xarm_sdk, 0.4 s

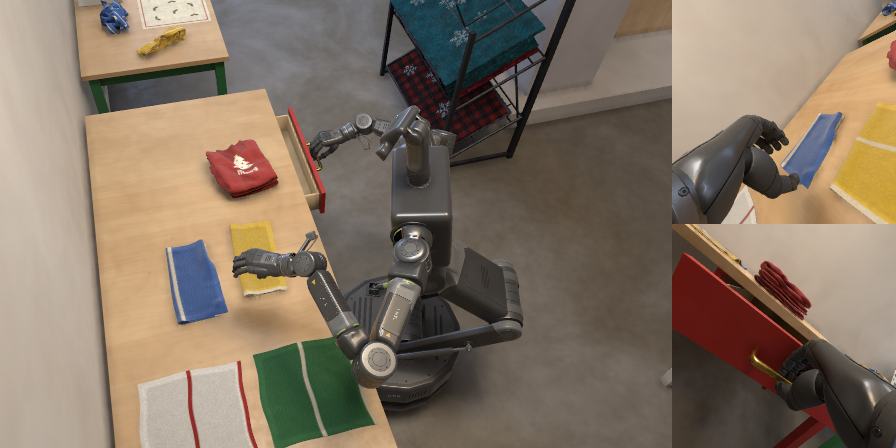R 376 -466 694, 46 19 -87, 80 34 50, 5, tips 16 41 122, 19 61 125, 4 61 125, -13 62 122, -28 58 109. L 507 252 952, 41 -9 -91, -89 19 -42, 45, tips 15 -17 124, 21 -77 125, 4 -77 125, -13 -77 122, -28 -80 110. Base. Camera 278 1190 2383, 0 -62 -78, -100 -8 6
right.set_servo_cartesian([375.6, -466.4, 693.9, 150.0, 0.3, 113.0])
right.set_gripper_position(41)
right.move_thumb(15.8, 41.2, 122.1)
right.move_index(19.5, 60.6, 125.0)
right.move_middle(4.0, 61.1, 124.9)
right.move_ring(-12.7, 62.0, 122.1)
right.move_little(-27.9, 58.1, 109.2)
left.set_servo_cartesian([507.1, 251.8, 951.7, -155.2, 0.0, -101.9])
left.set_gripper_position(399)
left.move_thumb(14.9, -16.9, 124.3)
left.move_index(21.2, -76.9, 125.4)
left.move_middle(3.9, -76.9, 125.4)
left.move_ring(-12.5, -77.3, 121.6)
left.move_little(-28.1, -79.6, 109.6)
base.move(0.0, 0.0, 0.0)

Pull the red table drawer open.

right.set_servo_cartesian([330.9, -486.4, 696.0, 150.0, 0.3, 112.5])
right.set_gripper_position(0)
right.move_thumb(19.6, 68.5, 107.9)
right.move_index(19.7, 39.9, 116.6)
right.move_middle(4.5, 49.8, 119.7)
right.move_ring(-12.0, 55.1, 119.3)
left.set_servo_cartesian([506.7, 251.7, 951.9, -155.1, -0.1, -101.9])
left.set_gripper_position(400)
left.move_thumb(15.0, -16.5, 124.3)
left.move_index(21.2, -77.2, 125.4)
left.move_middle(4.0, -76.1, 125.4)
left.move_ring(-12.5, -76.6, 121.6)
left.move_little(-28.0, -79.8, 109.5)
base.move(0.1, 0.0, 0.0)
